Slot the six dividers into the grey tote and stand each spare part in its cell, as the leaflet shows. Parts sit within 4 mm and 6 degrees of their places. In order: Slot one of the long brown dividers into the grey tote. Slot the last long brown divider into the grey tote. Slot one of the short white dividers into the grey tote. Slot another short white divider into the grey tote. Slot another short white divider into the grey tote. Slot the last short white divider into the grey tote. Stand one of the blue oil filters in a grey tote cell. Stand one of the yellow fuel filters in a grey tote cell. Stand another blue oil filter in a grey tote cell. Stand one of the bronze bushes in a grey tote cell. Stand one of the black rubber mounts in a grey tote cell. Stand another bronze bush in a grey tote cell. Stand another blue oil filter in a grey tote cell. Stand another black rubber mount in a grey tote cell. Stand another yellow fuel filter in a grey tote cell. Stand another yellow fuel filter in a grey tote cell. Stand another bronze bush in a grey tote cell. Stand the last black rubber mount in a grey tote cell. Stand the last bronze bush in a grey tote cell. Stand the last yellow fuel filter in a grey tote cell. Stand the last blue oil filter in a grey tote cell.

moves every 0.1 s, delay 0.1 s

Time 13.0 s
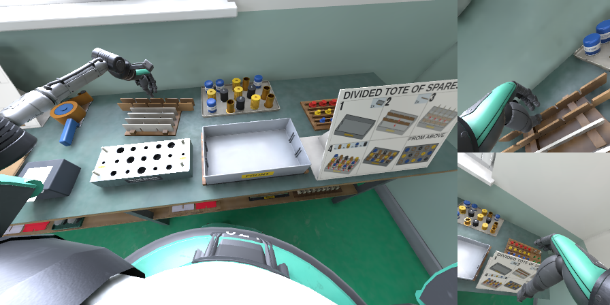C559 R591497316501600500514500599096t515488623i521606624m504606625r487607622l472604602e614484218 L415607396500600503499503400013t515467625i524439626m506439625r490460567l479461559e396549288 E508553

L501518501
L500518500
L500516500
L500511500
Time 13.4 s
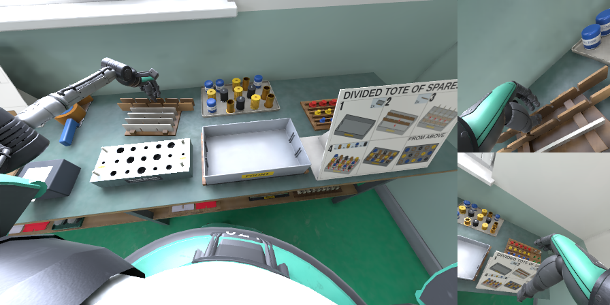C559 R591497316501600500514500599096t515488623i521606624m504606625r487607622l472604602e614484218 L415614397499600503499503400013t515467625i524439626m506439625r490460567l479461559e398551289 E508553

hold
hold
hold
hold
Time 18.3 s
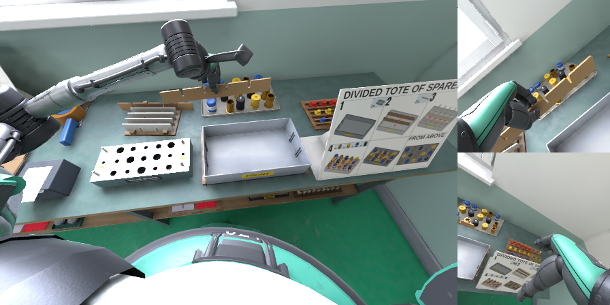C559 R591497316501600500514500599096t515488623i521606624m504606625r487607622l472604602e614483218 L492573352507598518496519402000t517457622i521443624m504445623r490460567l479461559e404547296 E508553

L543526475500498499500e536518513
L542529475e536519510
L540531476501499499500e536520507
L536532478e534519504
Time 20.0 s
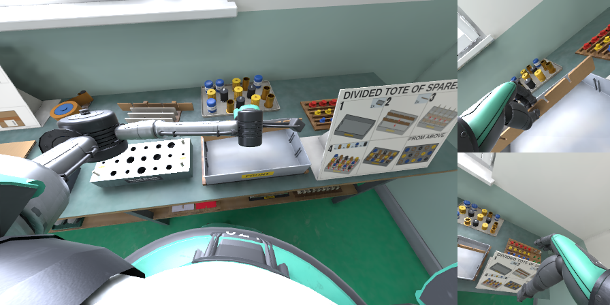C559 R591497316501600500514500599096t515488623i521606624m504606625r487607622l472604602e614484218 L520599336508598520497520402000t517457622i521443624m504445623r490460567l479461559e429563301 E508553

L500512500
L500511500
L499509500
L498506500
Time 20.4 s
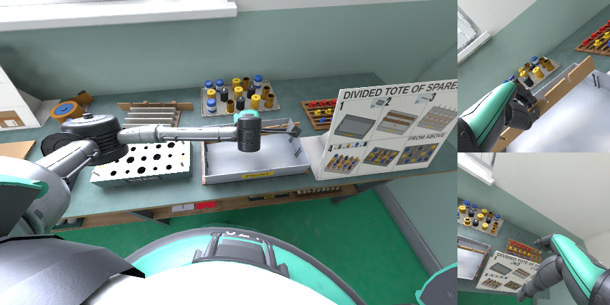C559 R591497316501600500514500599096t515488623i521606624m504606625r487607622l472604602e614484218 L520604336508598520497520402000t517457622i521443624m504445623r490460567l479461559e428565300 E508553

L497504500
L498505500499500502500e501497502
L499507500499500505500
L500507500499500506500
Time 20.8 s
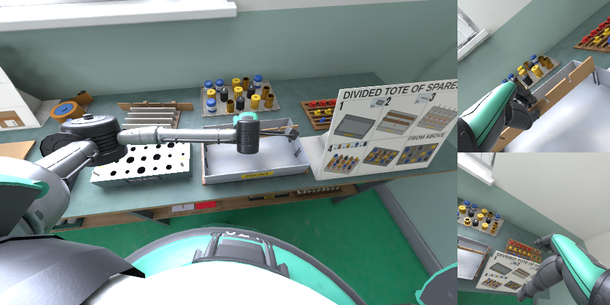C559 R591497316501600500514500599096t515488623i521606624m504606625r487607622l472604602e614484218 L519607336507598519497519402000t517457622i522442624m504445623r490460567l479461559e428565300 E508553

L500507500499500505500
L499504500500500503500
hold
hold
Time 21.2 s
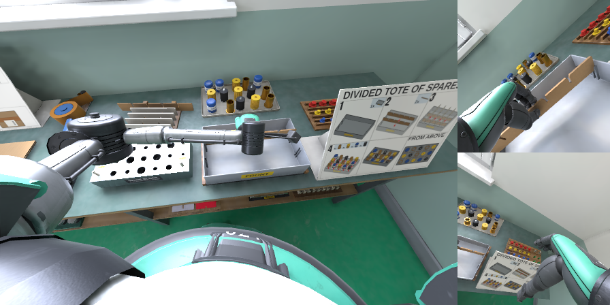C559 R591497316501600500514500599096t515488623i521606624m504606625r487607622l472604602e614484218 L519609336501598519495519402000t517457622i522442624m504445623r490460567l479461559e431565301 E508553

L498502500499499502500
L498505500498499504500
L500505500
L501503501
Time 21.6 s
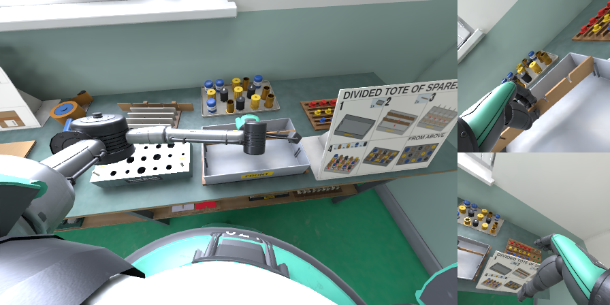C559 R591497316501600500514500599096t515488623i521606624m504606625r487607622l472604602e614484218 L519610336498599517496517402000t518457622i522442624m504445623r490460567l479461559e432565301 E508553

L501504500500500498500
L500506500500500495500
L498509500501500493500
L498510499501500493500
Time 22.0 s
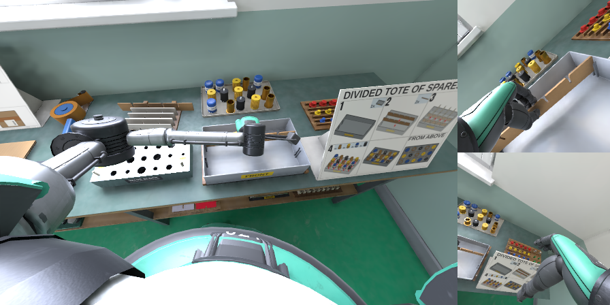C559 R591497316501600500514500599096t515488623i521606624m504606625r487607622l472604602e614484218 L520613336502599517496517402000t517457622i522442624m504445623r490460567l479461559e432566300 E508553

L498511499
L499510499500500500500
L499510500500500503500
L499509500500500504500
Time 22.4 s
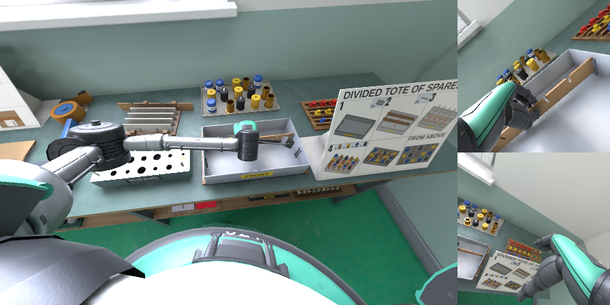C559 R591497316501600500514500599096t515488623i521606624m504606625r487607622l472604602e614484218 L519617336505598518497518402000t517457622i522442624m504445623r490460567l479461559e429568298 E508553

L499506500500500503500
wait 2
Lt500492497i500504499m500503499
Lt500501500i500501500m500501500
Li500499500m500499500
Lt500502500i500498500m500498500
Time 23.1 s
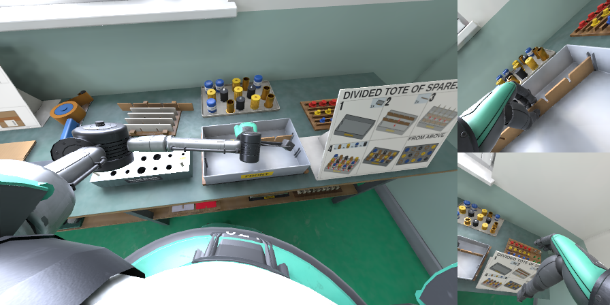C559 R591497316501600500514500599096t515488623i521606624m504606625r487607622l472604602e614484218 L519619336502598518496518402000t517457622i522442625m503444623r490460567l479461559e431568298 E508553

Lt500502500i500498500m500498500
L500500500t500503500i500497500m500497500
Li500498500m500498500
Lt499506501i501499500m501497501
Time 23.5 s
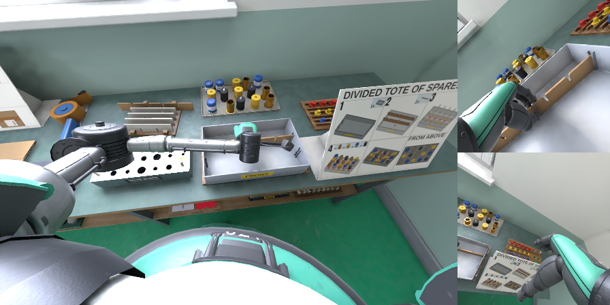C559 R591497316501600500514500599096t515488623i521606624m504606625r487607622l472604602e614484218 L519619336502598518496518402005t517460622i522439625m503442623r490460567l479461559e431569298 E508553

Lt498507502i501499501m502497502
Lt498507502m502497502
Li501499500m502498501
Lt499503501
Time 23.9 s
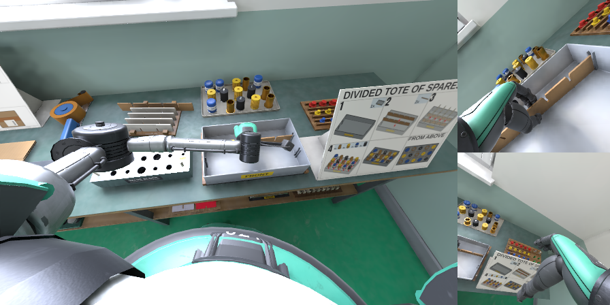C559 R591497316501600500514500599096t515488623i521606624m504606625r487607622l472604602e614484218 L519619336502598518496518402014t516467624i523437626m505438625r490460567l479461559e431569298 E508553

Lm501499500
L500494500t500498500i500501500m500501500r500500499
L500483500t500492498i500504499m500503499r500500498l500499499e500492505
L497469501t500498500i500499500m500501500r500500499l500499500e497487508
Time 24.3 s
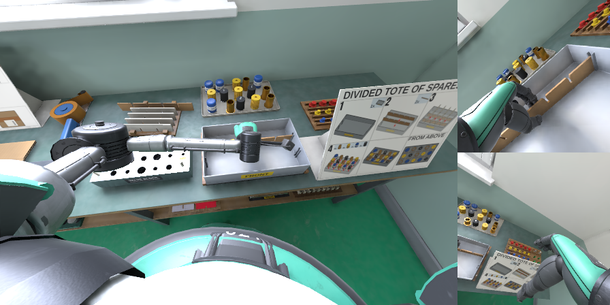C559 R591497316501600500514500599096t515488623i521606624m504606625r487607622l472604602e614484218 L519618336502598518496518402016t515469624i523437625m506437625r490460566l479461559e431568298 E508553

L493458504499500500500t500494498i500502499m500503499r500500499e493483509
L482459509t500502501i500500501m500500501r500500501
L468470517498500501500t500498499i500501500m500501500
L456486522t501493498i499503499m500503499r500499498l501500498
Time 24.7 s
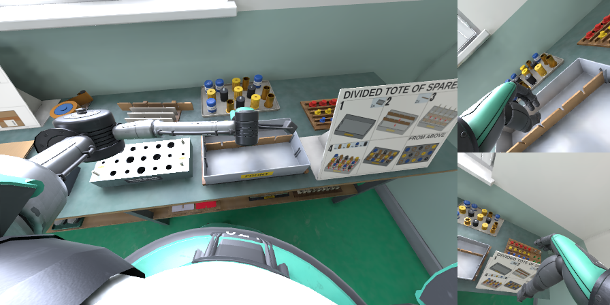C559 R591497316501600500514500599096t515488623i521606624m504606625r487607622l472604602e614484218 L514602338502599517496517402010t515465624i523439625m506440625r490460566l478460559e427562301 E508553

L452495525498499500500t500502501i501500500m500499500r500500501l501501500e458485488
L451500525498499500500i501499501m500499501r500500501e459485485
L450501526m500498501e462485483
L450502525498500501500l500500501e465486482
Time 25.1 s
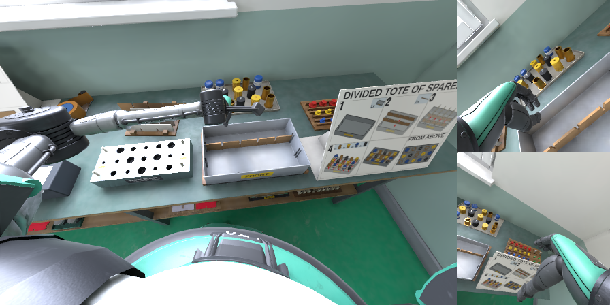C559 R591497316501600500514500599096t515488623i521606624m504606625r487607622l472604602e614484218 L497600347502599514497515401010t515464624i524439625m506440625r490460566l479461559e411556297 E508553

L450501525498500501500e468485482
L451501525498499500500
L451501525498499500500
L451501525498499500500
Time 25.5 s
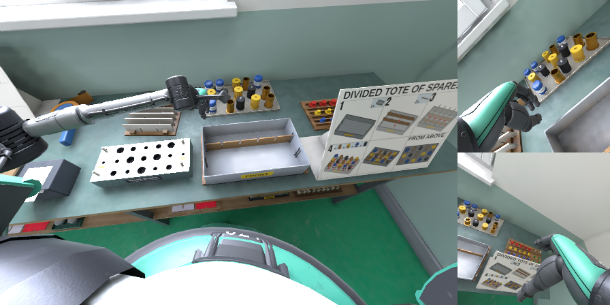C559 R591497316501600500514500599096t515488623i521606624m504606625r487607622l472604602e614484218 L474601359501599511498511401013t515467625i524439626m506439625r490460566l479461560e398550289 E508553

L450501525498500500500
L450501525498500500500
L450501525498500501500
L451501525498499501500e491489492
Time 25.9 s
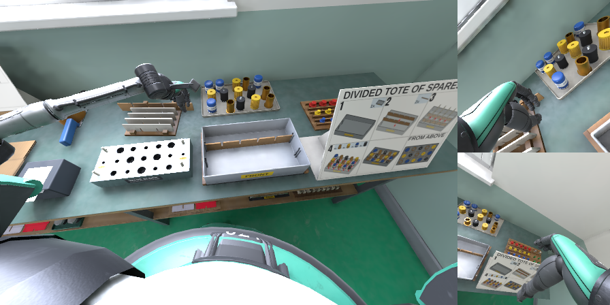C559 R591497316501600500514500599096t515488623i521606624m504606625r487607622l472604602e614484218 L454602369501600508498508400013t515467625i524439626m506439625r490460566l479461560e390546283 E508553

L451501526
L451500526499499500500
L451501525498500500500
L451502525498500500500
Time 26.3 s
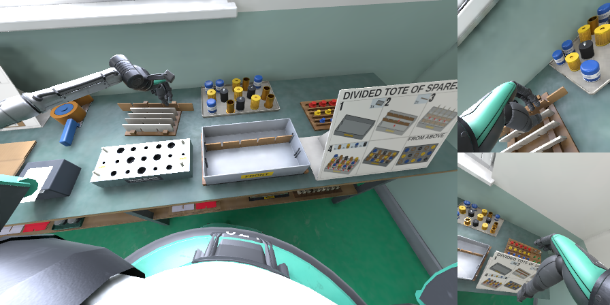C559 R591497316501600500514500599096t515488623i521606624m504606625r487607622l472604602e614484218 L434603379500600506498506400013t515467625i524439626m506439625r490460566l479461560e388543280 E508553

L452504524
L461509519499499500500
L477516511
L491516505
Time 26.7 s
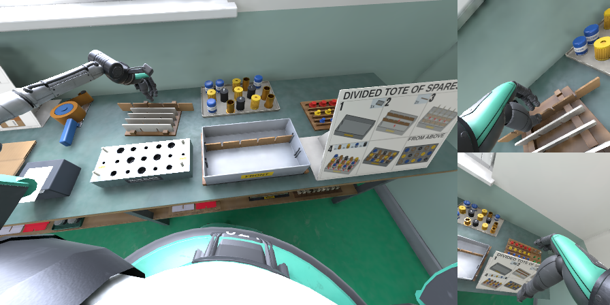C559 R591497316501600500514500599096t515488623i521606624m504606625r487607622l472604602e614484218 L418604387500600503499503400013t515467625i524439626m506439625r490460566l479461560e389543282 E508553

L497509501500500501500
hold
hold
hold
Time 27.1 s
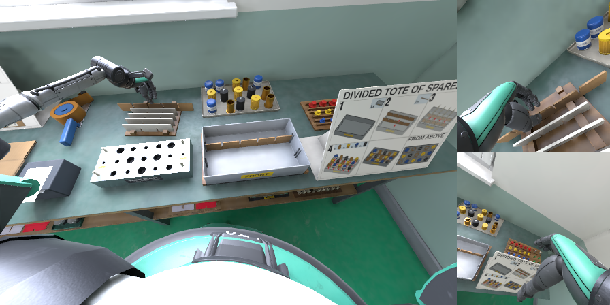C559 R591497316501600500514500599096t515488623i521606624m504606625r487607622l472604602e614484218 L415609389500600503499503400013t515467625i524439626m506439625r490460566l479461560e390545283 E508553

L501505500
L501511500
L501514500
L500514500
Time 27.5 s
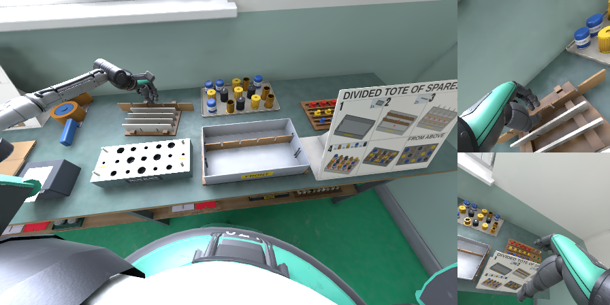C559 R591497316501600500514500599096t515488623i521606624m504606625r487607622l472604602e614484218 L415612389500600503499503400013t515467625i524439626m506439625r490460566l479461560e390546283 E508553

L499514500
L499512499
L500507500501500500500
hold
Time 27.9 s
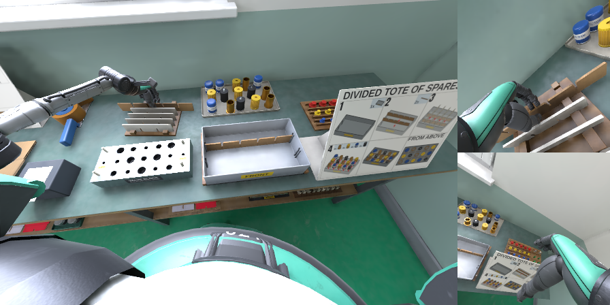C559 R591497316501600500514500599096t515488623i521606624m504606625r487607622l472604602e614484218 L415617389500600503499503400013t515467625i524439626m506439625r490460566l479461560e391548283 E508553

hold
hold
Lt502485496i497507498m499507497
Lt503483495
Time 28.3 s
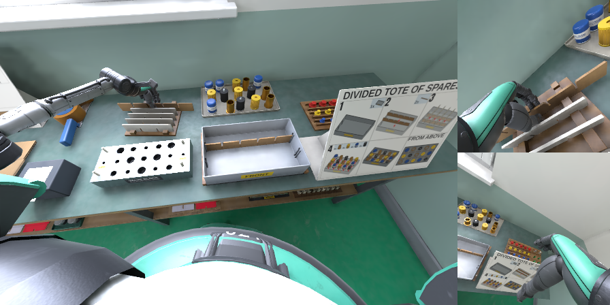C559 R591497316501600500514500599096t515488623i521606624m504606625r487607622l472604602e614484218 L415617389500600504499504400012t515466625i524439626m506439625r490460566l479461560e391548283 E508553

Lt503484494i498507497m499507496
Lt503483492i499507497m499507496
hold
hold
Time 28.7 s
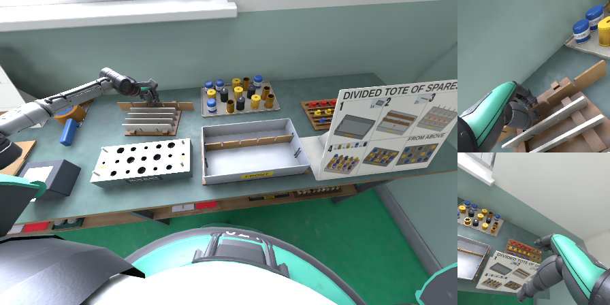C559 R591497316501600500514500599096t515488623i521606624m504606625r487607622l472604602e614484218 L415617389500600504499504400000t517457622i522443624m505443623r490460566l479461560e391548283 E508553

hold
hold
hold
L500492500e498494501
L500484500501502499500
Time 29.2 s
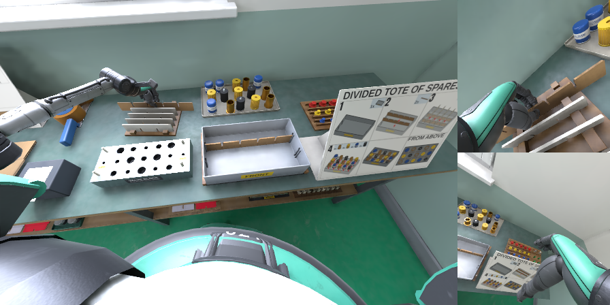C559 R591497316501600500514500599096t515488623i521606624m504606625r487607622l472604602e614484218 L415617389500600504499504400000t516457622i522443624m504443623r490460566l479461560e391548283 E508553

L500477499503506498500
L499474499504510498500
L499468499503509498500
L500463500
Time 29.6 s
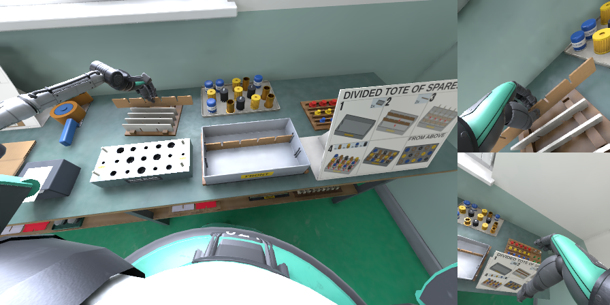C559 R591497316501600500514500599096t515488623i521606624m504606625r487607622l472604602e614484218 L415609389502600507491507401000t517456622i522442624m504444623r490460566l479461560e388544281 E508553

L500467500
L501475500
L500487500
L500495500
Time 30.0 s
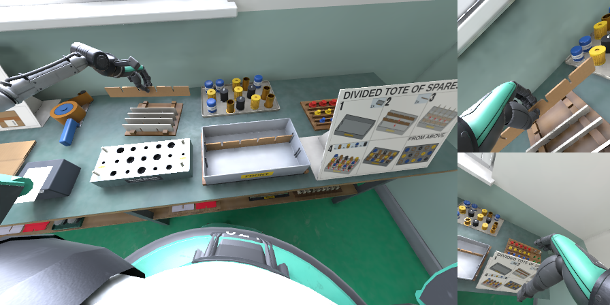C559 R591497316501600500514500599096t515488623i521606624m504606625r487607622l472604602e614484218 L415596389503600508488508401000t517456622i522442624m504444623r490460566l479461560e386541280 E508553

hold
hold
L507491496
L516481493
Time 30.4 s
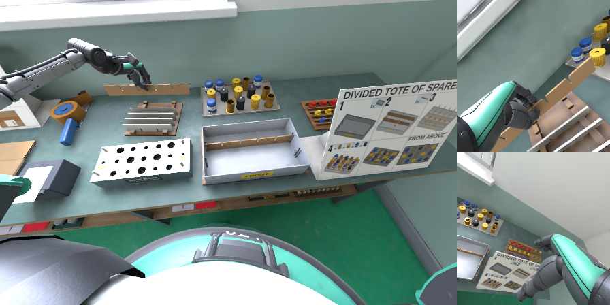C559 R591497316501600500514500599096t515488623i521606624m504606625r487607622l472604602e614484218 L415595389503600508488508401000t517456622i522442624m504444623r490460566l479461560e386540280 E508553

L529471488501499499500
L539468483501499499500
L544468479501499499500
L545469478501499499500e498491499
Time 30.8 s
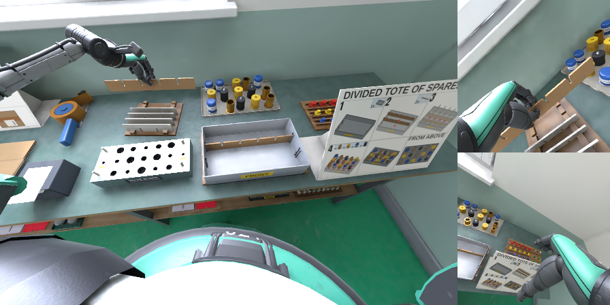C559 R591497316501600500514500599096t515488623i521606624m504606625r487607622l472604602e614484218 L426585384504600509489509401000t517456622i522442624m504444623r490460566l479461560e385538278 E508553

L547472477501499499500
L548474475501499499500
L549478474501499499500
L549481473501499499500
